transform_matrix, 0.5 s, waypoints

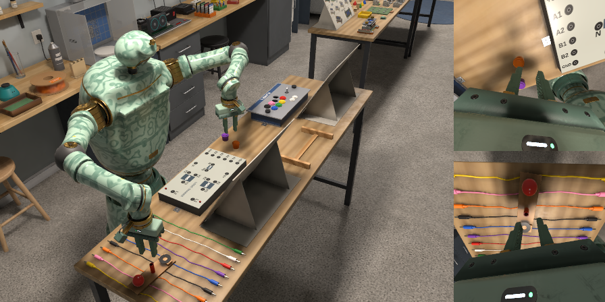R 600 -499 93, 0 0 -100, -96 -27 0, 30. L 453 187 112, -1 0 -100, -57 -82 1, 30. Base. Camera 1314 -1071 1035, -48 68 -56, 84 55 -5
right matrix: 0.267 -0.964 0.004 0.600 -0.964 -0.267 -0.004 -0.499 0.005 -0.003 -1.000 0.093; gripper: 0.030
left matrix: 0.818 -0.575 -0.007 0.453 -0.575 -0.818 -0.003 0.187 -0.004 0.007 -1.000 0.112; gripper: 0.030
base: 0.000 0.000 0.000

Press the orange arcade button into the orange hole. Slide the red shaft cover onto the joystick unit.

right matrix: 0.104 -0.995 0.003 0.602 -0.995 -0.104 -0.005 -0.509 0.005 -0.003 -1.000 0.092
left matrix: 0.818 -0.575 -0.008 0.459 -0.576 -0.818 -0.004 0.199 -0.004 0.007 -1.000 0.096
